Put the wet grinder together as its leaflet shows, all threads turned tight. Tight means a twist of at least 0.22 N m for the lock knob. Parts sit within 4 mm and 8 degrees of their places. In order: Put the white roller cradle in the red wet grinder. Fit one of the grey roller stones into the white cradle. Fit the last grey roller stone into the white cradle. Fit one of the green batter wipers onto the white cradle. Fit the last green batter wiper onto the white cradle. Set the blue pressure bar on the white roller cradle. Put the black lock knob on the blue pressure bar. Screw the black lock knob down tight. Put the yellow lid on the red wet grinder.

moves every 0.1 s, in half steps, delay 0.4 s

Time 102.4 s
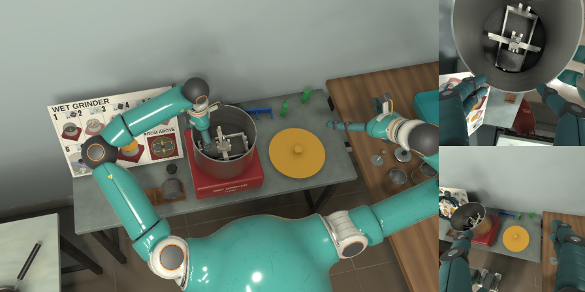C563 R593727388465565568589502545127t500425646i512574647m488574647e662748346 L490779401502600499543498410083t500551645i512450647m488450647e425736362

L469534479497464497500e468508467
L472536480497464497500
L473536481497464497500
L474536483497464497500
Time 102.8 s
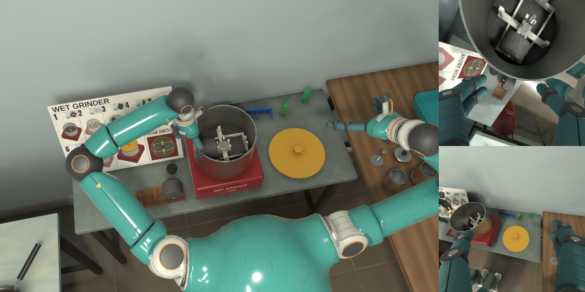C563 R593727388465565568589502545127t500425646i512574647m488574647e662748346 L482783395506600499566495425083t500551645i512450647m488450647e416738355

L476538481497464497500
L474538480497464497500
L473538481497464497500
L473540481497464497500
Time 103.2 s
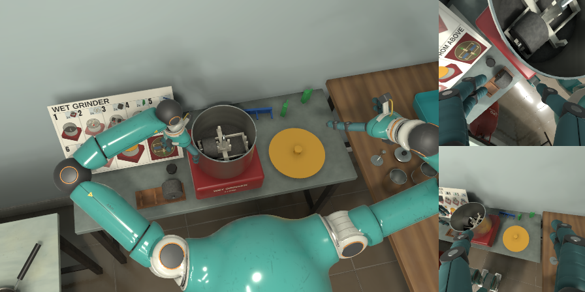C563 R593727388465565568589502545127t500425646i512574647m488574647e661748346 L475791390509600499585491448083t500551645i512450647m488450647e409741347

L473540481497464497500
L473542481499464496500
L474544480498464494500
L474548480497464497500
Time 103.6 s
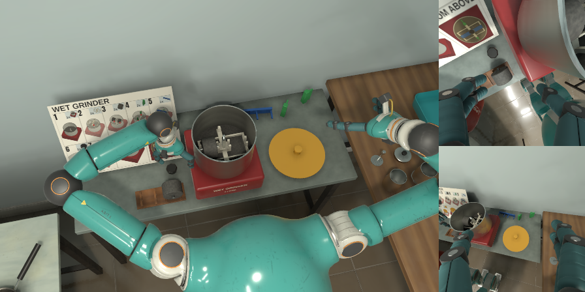C563 R593727388465565568589502545127t500425646i512574647m488574647e661748346 L469799386512599500596488473083t500551645i512450647m488450647e403744340

L473552481497464497500
L478548484497470497500e488506471
L488542489499484498500
L498528494500494500500
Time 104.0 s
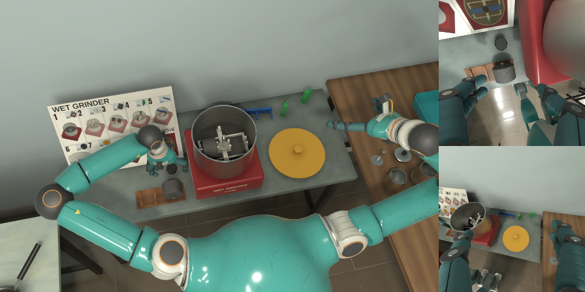C563 R593727388465565568589502545127t500425646i512574647m488574647e661748346 L463808382516599502599484500083t500551645i512450647m488450647e398747332

L502514499
hold
hold
hold
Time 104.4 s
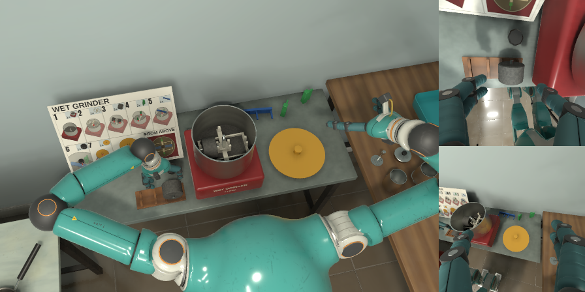C563 R593727388465565568589502545127t500425646i512574647m488574647e661748346 L459819379517599503596483520083t500551645i512450647m488450647e396749327

hold
L503518500
L507538502500502500500
L510550502
L511554501
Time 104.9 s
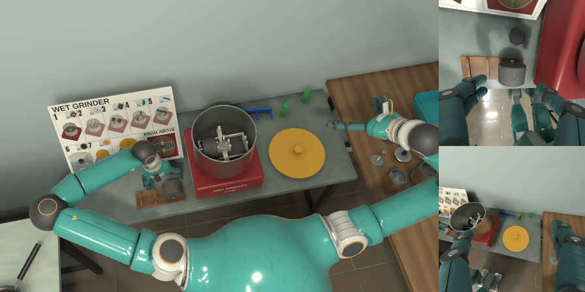C563 R593727388465565568589502545127t500425646i512574647m488574647e662748346 L459821379517599503596483521083t500551645i512450647m488450647e396749327

L510554499
L508550501
L507538502
L506528500e501506510
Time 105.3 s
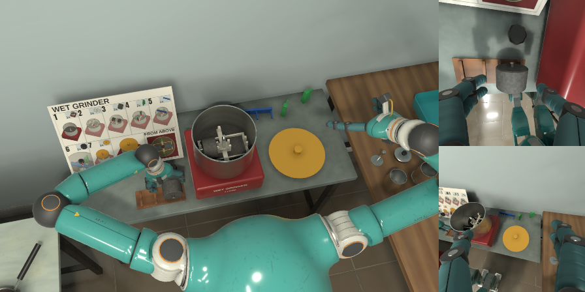C563 R593727388465565568589502545127t500425646i512574647m488574647e662748346 L461829379517599503596483521083t500551645i512450647m488450647e396752330

Re498500501 L503516500e501500507
hold
hold
hold
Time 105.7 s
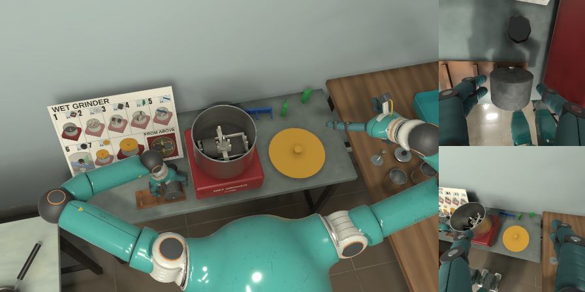C563 R593727388465565568589502545127t500425646i512574647m488574647e662748346 L463838380517599503596483521083t500551645i512450647m488450647e397757334

hold
hold
Lt500491500i500508500m500507500
Lt500489500i500511500m500511500
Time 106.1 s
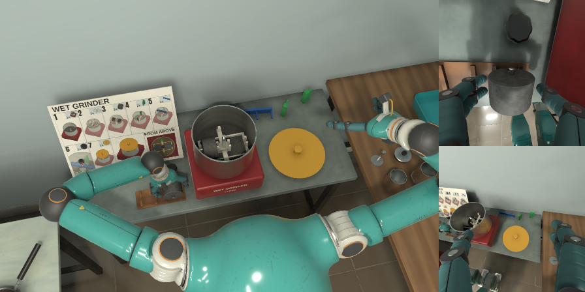C563 R593727388465565568590502545127t500425646i512574647m488574647e661748346 L463839380517599503596483521083t500551645i512450647m488450647e397757335

Lt500495500i500505500m500505500
Lt500494500i500504500m500504500
L500500500t500482497i500514498m500513498
Lt500468492i500525496m500524496
L499490498t500468491i500525495m500525495
L497472500t500468491i500527495m500526495
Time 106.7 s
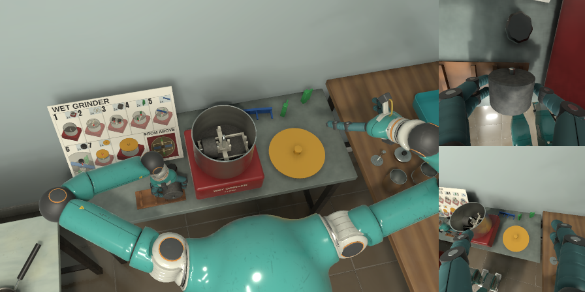C563 R593727388465565568589502545127t500425646i512574647m488574647e661748346 L463839380517599503596483521069t500543645i512457647m488457647e397757335

L497444503502498499500t500473494i500523497m500522497
L500418503500492500500t500477495i500520497m500519497
L503402503498484501500t500480497i500518498m500517498
L508396506497474503500t500482497i500517498m500516498
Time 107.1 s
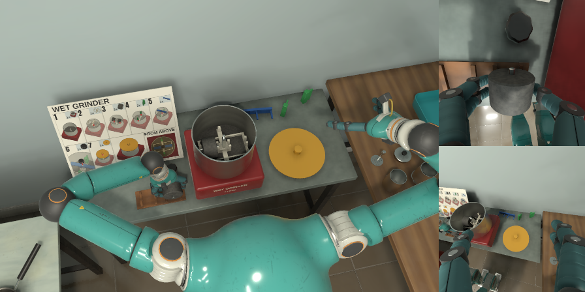C563 R593727388465565568589502545127t500425646i512574647m488574647e661748346 L463839379517599503596483521064t500540645i512458647m488458647e397757335

L511398506497466503500t500483497i500516498m500515498e511458498
L514400507497464503500
L514406507495464504500i500515498
L514408509495464504500
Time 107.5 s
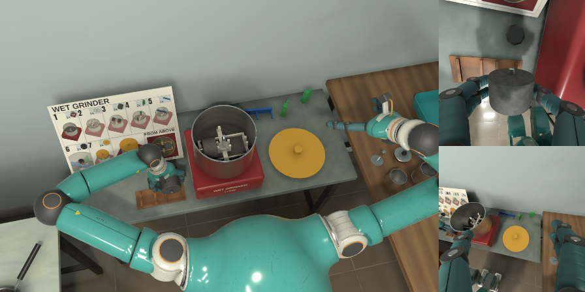C563 R593727388465565568589502545127t500425646i512574647m488574647e661748346 L462827380517599504595483525065t500540645i512458647m488458647e397751331

L514412509497464503500
L515414508497464503500
L518416508497464503500
L525418513496464501500e529462528
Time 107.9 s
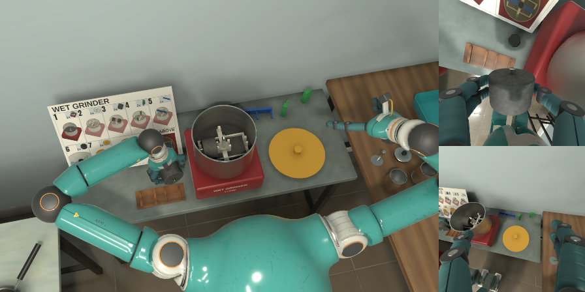C563 R593727388465565568589502545127t500425646i512574647m488574647e661748346 L464805381514599505587485547065t500540645i512458647m488458647e399743331

L534426518496464501500e539458535
L545436524495464504500
L558452529495464504500
L566464533497464503500
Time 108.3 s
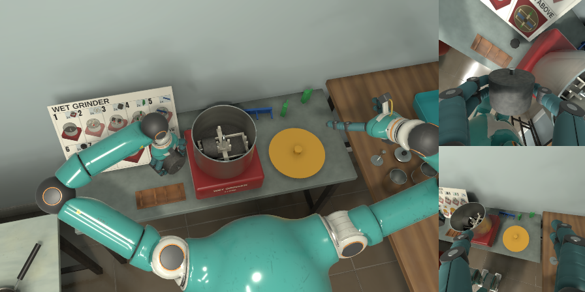C563 R593727388465565568589502545127t500425646i512574647m488574647e661748346 L468785383510599506569489572065t500540645i512458647m488458647e403737335

L570480537497464503500
L574492539497464503500
L577500539497464503500e575476549
L577506539497464503500e576480545
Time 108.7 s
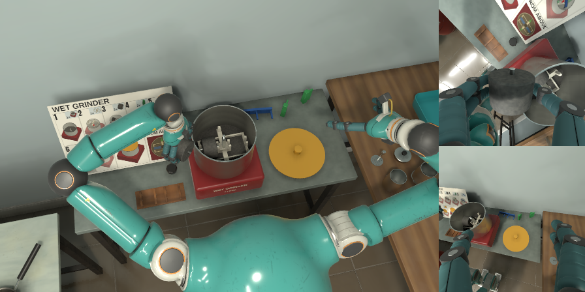C563 R593727388465565568590502545127t500425646i512574647m488574647e661748346 L477772388506600505547493588065t500540645i512458647m488458647e413729344

L578508541497464503500e581484544
L581512541497464503500
L582524543498464501500
L582538543500464503500
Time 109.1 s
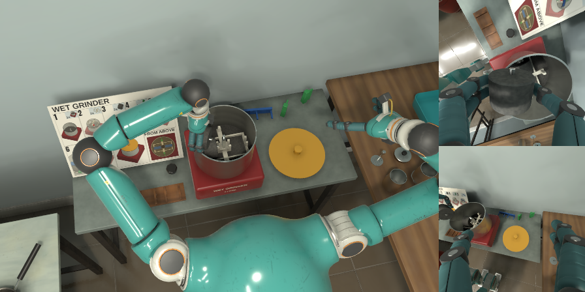C563 R593727388465565568590502545127t500425646i512574647m488574647e661748346 L493770396503600503522496597065t500540645i512458647m488458647e428724356

L567552534500470503500
L542566521498482501500
L519566510
L505550503
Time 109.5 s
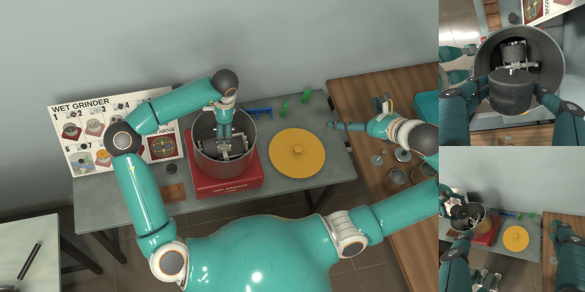C563 R593727388465565568590502545127t500425646i512574647m488574647e661748346 L510773405501600501495499600065t500540645i512458647m488458647e446722366

L500528500502500499500
hold
L499498498
hold
